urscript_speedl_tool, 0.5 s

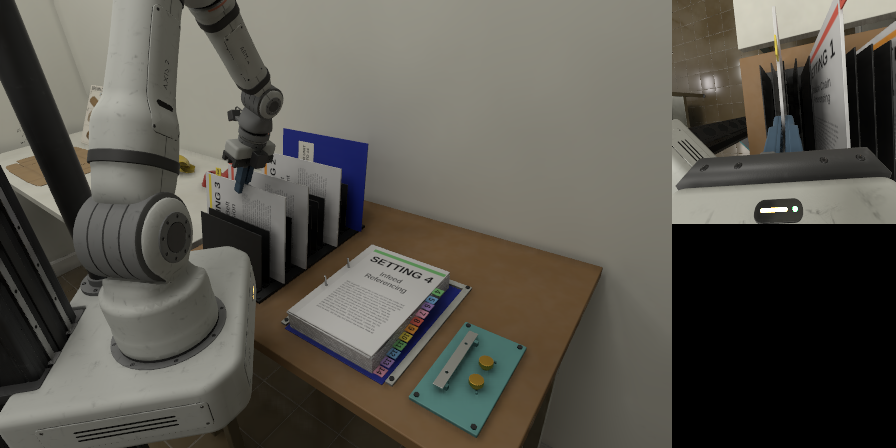R -260 405 928, -39 92 6, 63 22 75, 4. Base. Camera 609, -4 49 87, 100 8 0

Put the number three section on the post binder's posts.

speedl(in_tool([-0.080, -0.008, -0.174, 0.00, 0.00, 0.00]), a=5)
rq_move(255)
set_base([0.000, 0.000, 0.000])
